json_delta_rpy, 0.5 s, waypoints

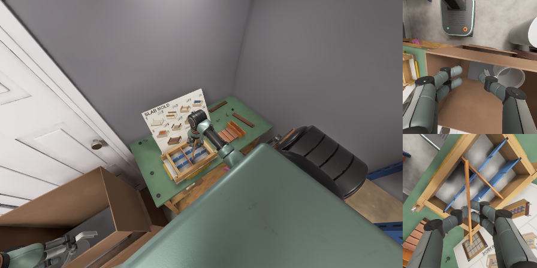R 472 -290 992, 7 6 -100, 75 65 9, 0, tips 0 -9 145, 12 6 146, -12 6 146. L 337 311 1141, 0 -13 -99, -2 99 -13, 28, tips 0 23 145, 12 -22 146, -12 -22 146. Base. Camera 110 -46 1687, 46 -38 -80, -63 -77 0

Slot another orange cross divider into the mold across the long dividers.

{"right": {"position": {"x": 8.7, "y": 89.5, "z": -2.0}, "rotation": {"roll": 0.5, "pitch": 0.3, "yaw": 36.4}, "thumb": {"thumb_x": 0.0, "thumb_y": 12.8, "thumb_z": -6.2}, "index": {"index_x": 0.0, "index_y": -10.7, "index_z": -4.8}, "middle": {"middle_x": 0.0, "middle_y": -10.5, "middle_z": -4.3}}, "left": {"thumb": {"thumb_x": 0.0, "thumb_y": 0.1, "thumb_z": 0.0}, "index": {"index_x": 0.0, "index_y": -0.1, "index_z": -0.1}, "middle": {"middle_x": 0.0, "middle_y": -0.1, "middle_z": -0.1}}, "base": {"forward": 0.1, "left": -0.2, "turn_left": 0.0}}
